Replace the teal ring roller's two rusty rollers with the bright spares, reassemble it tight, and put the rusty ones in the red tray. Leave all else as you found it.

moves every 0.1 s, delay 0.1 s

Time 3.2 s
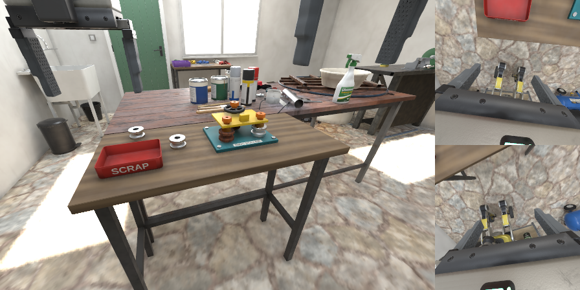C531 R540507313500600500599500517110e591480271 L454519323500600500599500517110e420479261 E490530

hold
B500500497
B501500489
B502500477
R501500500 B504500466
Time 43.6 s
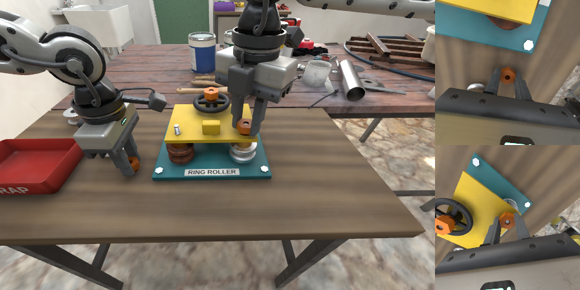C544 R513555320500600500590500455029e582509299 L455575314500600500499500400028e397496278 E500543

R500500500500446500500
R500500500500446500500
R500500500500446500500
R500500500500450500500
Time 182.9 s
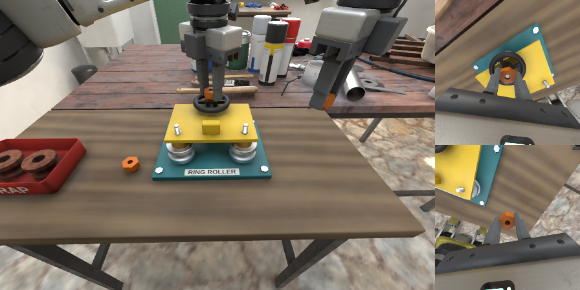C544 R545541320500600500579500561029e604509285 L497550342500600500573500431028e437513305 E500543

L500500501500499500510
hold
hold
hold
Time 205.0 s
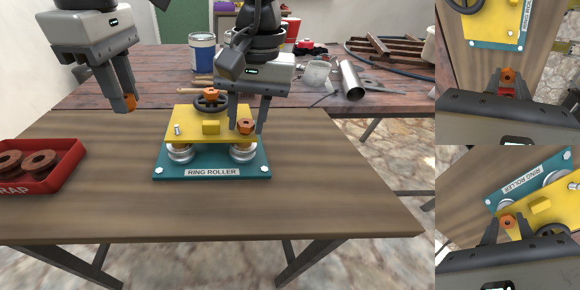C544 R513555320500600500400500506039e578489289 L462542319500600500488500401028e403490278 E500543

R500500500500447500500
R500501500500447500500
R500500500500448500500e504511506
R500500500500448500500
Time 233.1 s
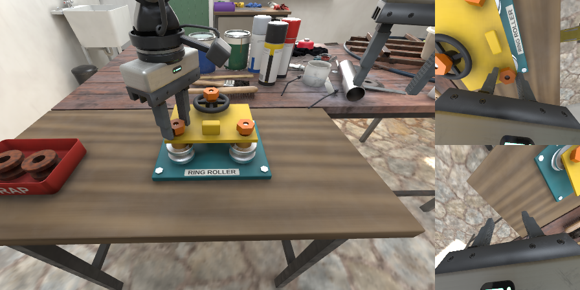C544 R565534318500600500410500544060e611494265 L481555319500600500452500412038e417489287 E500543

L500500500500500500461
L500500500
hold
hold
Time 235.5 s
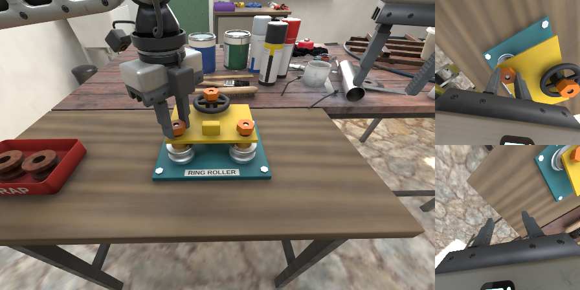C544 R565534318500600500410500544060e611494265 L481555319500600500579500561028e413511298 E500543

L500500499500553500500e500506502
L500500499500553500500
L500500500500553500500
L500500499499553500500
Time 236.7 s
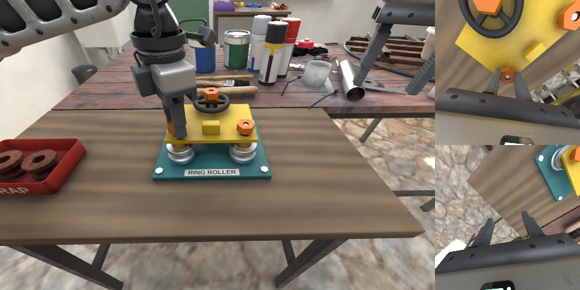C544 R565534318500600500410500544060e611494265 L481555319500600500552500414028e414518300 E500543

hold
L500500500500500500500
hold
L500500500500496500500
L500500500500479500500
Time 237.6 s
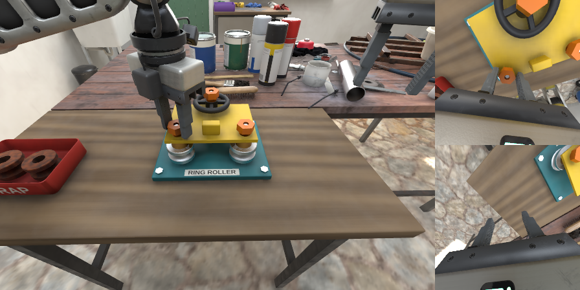C544 R565533318500600500410500544060e611494265 L481555319500600500591500459038e413515299 E500543

L500500500500450500500
L500500501500450500500
L500500500500451500500e498490496
L500500500500451500500
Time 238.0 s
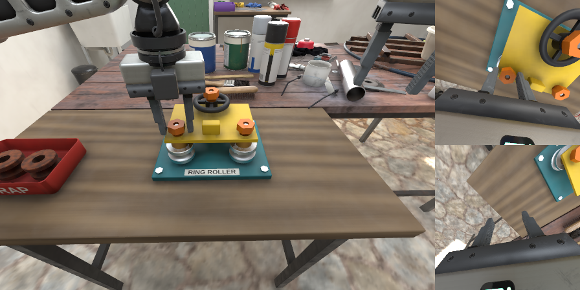C544 R565533318500600500410500544060e611494265 L481555319500600500594500533038e413512298 E500543

L500500500500450500500
L500500500500450500500
L500500500500450500500
L500500500500450500500e499489495
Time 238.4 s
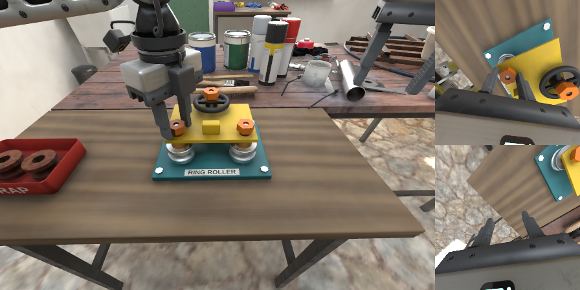C544 R565533318500600500410500544060e611494265 L481555319500600500545500589038e413509297 E500543

L500500500500450500500
L500499500500450500500
L500500500500450500500
L500500500500450500500
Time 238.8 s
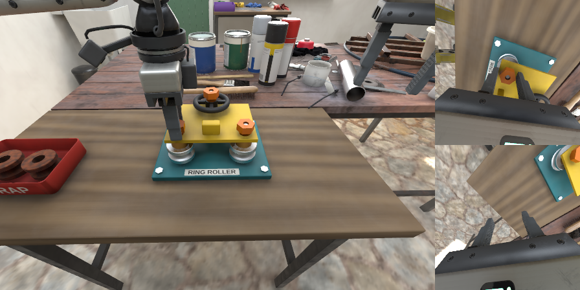C544 R565533318500600500410500544060e611494265 L481555319500600500471500596038e413504295 E500543

L500500499500451500500e501488495
L500500500501451500500
L500500500500450500500
L500500500500450500500
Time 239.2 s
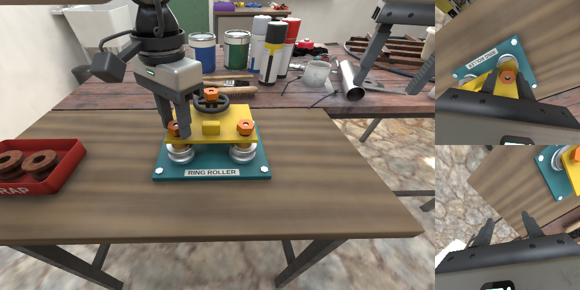C544 R565534318500600500410500544060e611494265 L481556319500600500413500550038e413500293 E500543

L500500500500453500500
L500500500500471500500e503491496
hold
L500500500500499500500
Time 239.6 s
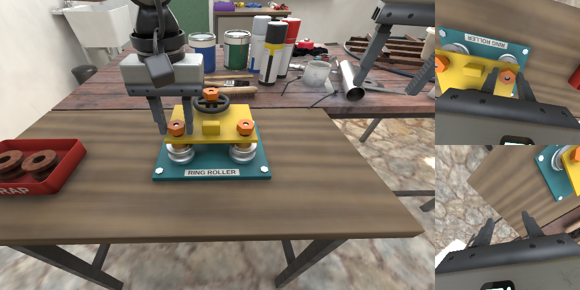C544 R565534318500600500410500544060e611494265 L481556319500600500400500497038e414497292 E500543

L500500500500500500461
hold
hold
hold
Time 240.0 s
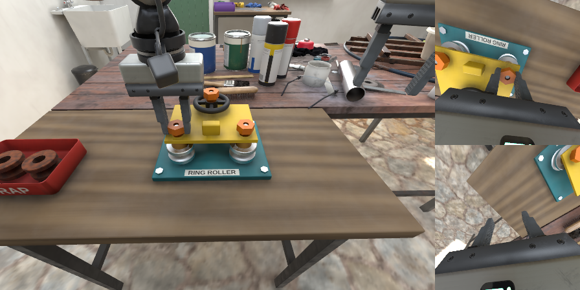C544 R565534318500600500410500544060e611494265 L481556319500600500400500497028e414497292 E500543

L500499500500504500500
L500500500500521500500
L500500500500539500500
L500500500500547500500
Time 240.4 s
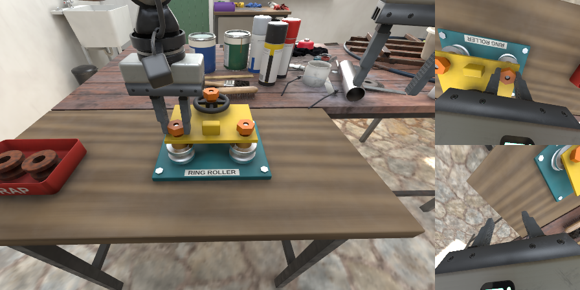C544 R565534318500600500410500544060e611494265 L481556319500600500402500519028e414499293 E500543

L500500500500549500500
L500500500500549500500
L500500500500549500500e500507503
L500500500500549500500
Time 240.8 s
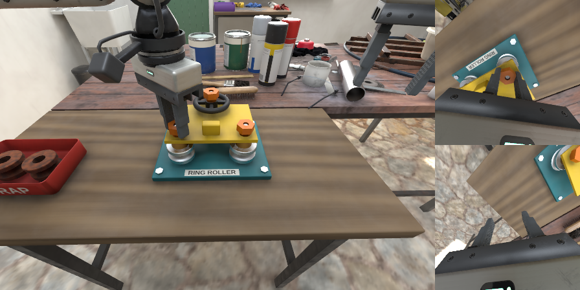C544 R565534318500600500410500544060e611494265 L481556319500600500441500580028e413504295 E500543

L500500500500549500500
L500500500500549500500
L500500500500549500500
L500500500500549500500
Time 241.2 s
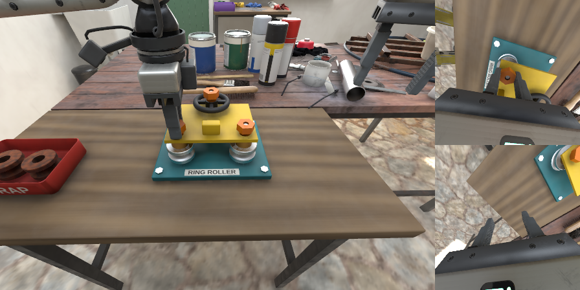C544 R565533318500600500410500544060e611494265 L481555319500600500511500599028e413508297 E500543

L500500499500549500500e500505502
L500500499500549500500
L500500499500546500500
L500500499500535500500
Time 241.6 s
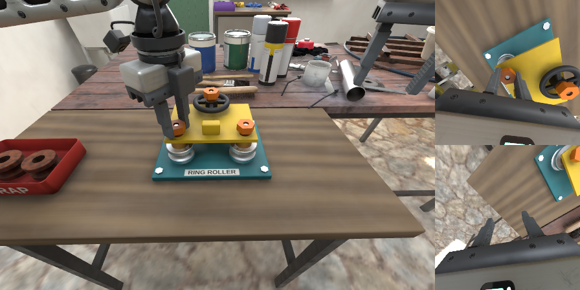C544 R565533318500600500410500544060e611494264 L481556319500600500575500566028e413511298 E500543

L500499499500524500500
L500499499500518500500
L500499499500517500500
L500499499500517500500
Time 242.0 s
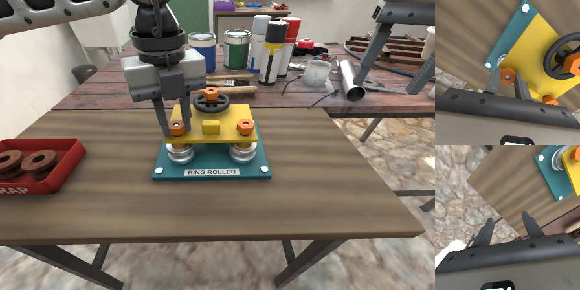C544 R565533318500600500410500544060e611494264 L481556319500600500594500535028e413513299 E500543

L500499499500517500500
L500499499500518500500
L500499499500518500500
L500499499500514500500
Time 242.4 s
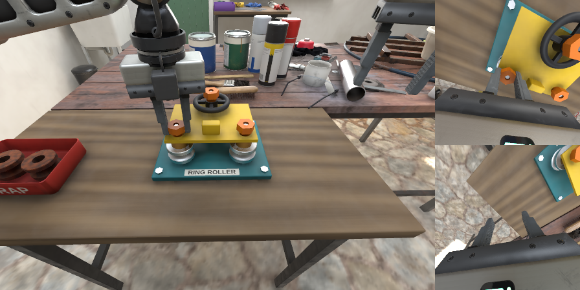C544 R565533318500600500410500544060e611494264 L481556319500600500599500512028e413514299 E500543

L500499499500510500500
L500499499500509500500
L500500500500500500500
L500500500500497500500
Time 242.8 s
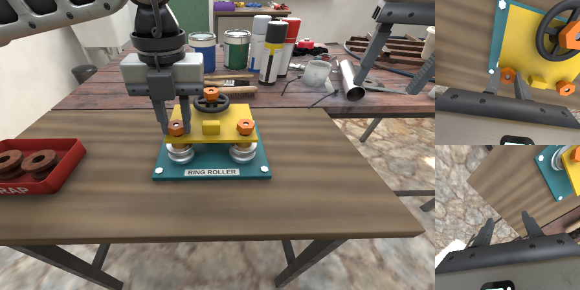C544 R565533318500600500410500544060e611494264 L481556319500600500600500501028e413515299 E500543

hold
hold
hold
L500500500500498500512
hold
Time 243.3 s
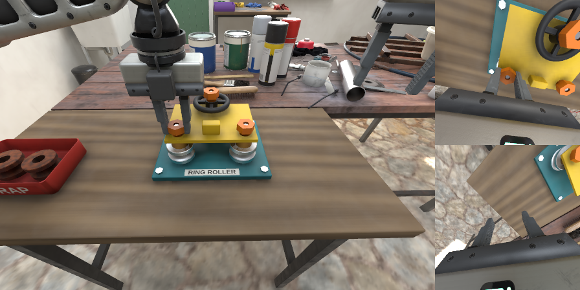C544 R565533318500600500410500544060e611494265 L481556319500600500600500503040e413515299 E500543

L500499500
L500490500
L499479500500500500506
L489473499e494480490
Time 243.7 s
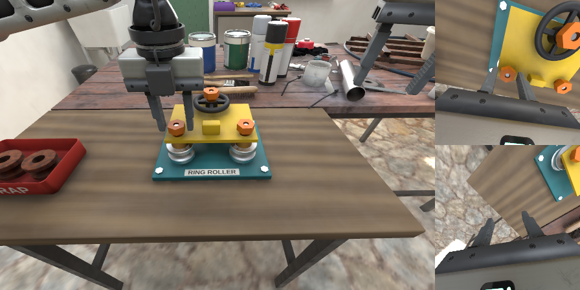C544 R565533318500600500410500544060e611494265 L481551319500600500600500504046e414513299 E500543

L475472497500500500507e482476481
L464474496e474483477
L458479496500500500506e470488474
L456482496e471491473
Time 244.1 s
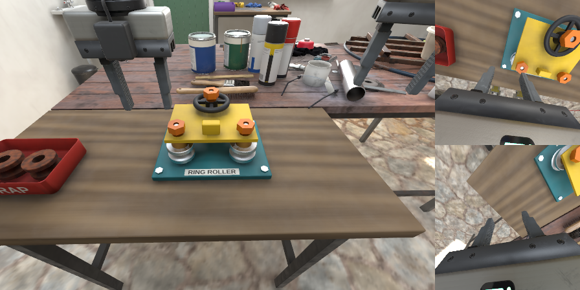C544 R565533318500600500410500544060e611494264 L466540318500600500600500504059e403505289 E500543

L458483495e474491472
L466487496e480494477
L475490498e487495483
L485494499e494496490
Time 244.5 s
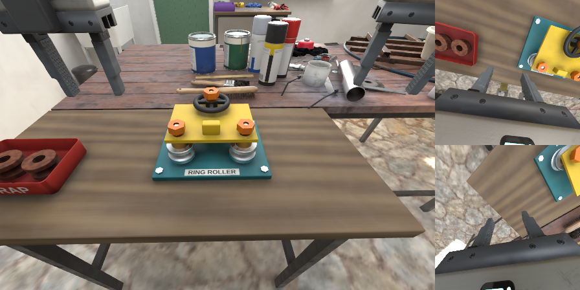C544 R565533318500600500410500544060e611494265 L451534316500600500600500504059e394502279 E500543

hold
hold
hold
hold
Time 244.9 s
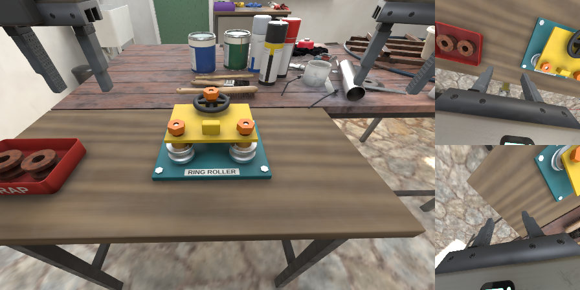C544 R565533318500600500410500544060e611494265 L450533316500600500600500504059e393501278 E500543

hold
hold
hold
hold
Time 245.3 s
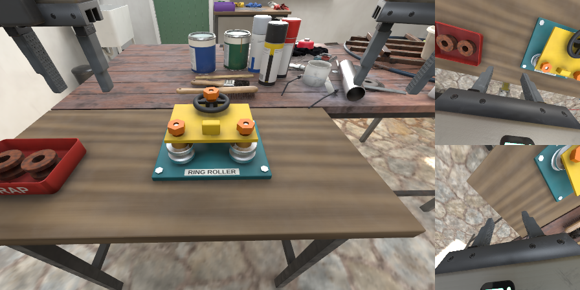C544 R565533318500600500410500544060e611494265 L450533316500600500600500504059e393501278 E500543

hold
hold
hold
hold
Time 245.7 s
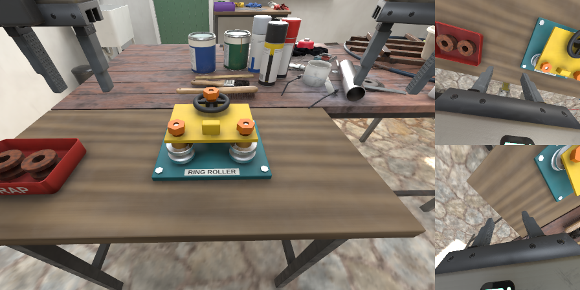C544 R565533318500600500410500544060e611494265 L450533316500600500600500504059e393501278 E500543

done
